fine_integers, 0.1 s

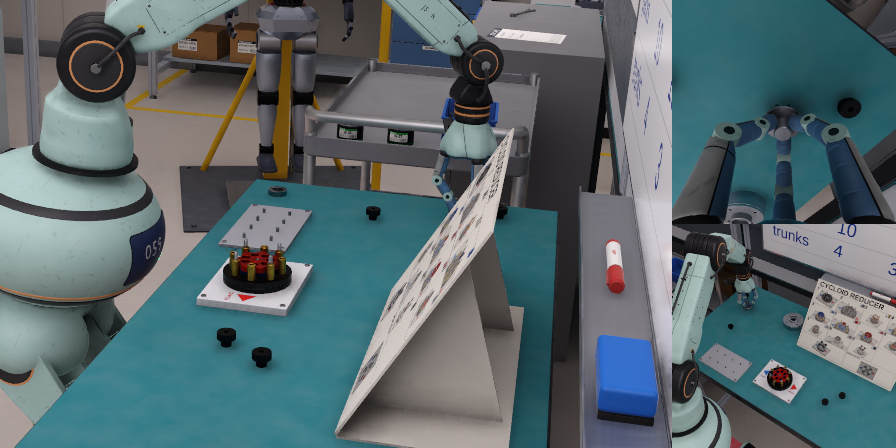R 537 218 37, 0 0 -100, 100 -2 0, 16, tips 0 -17 147, 13 7 147, -15 8 147. Base. Camera 662 -1606 656, -17 92 -34, 98 20 5
53747,21843,3705,-22451,-21956,-81,1639,0,-1723,14737,1270,728,14732,-1453,828,14716,0,0,0

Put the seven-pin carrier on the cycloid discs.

53745,21848,3683,-22452,-21956,-89,13,0,-523,14237,170,128,14032,-53,28,14016,-23,-18,0
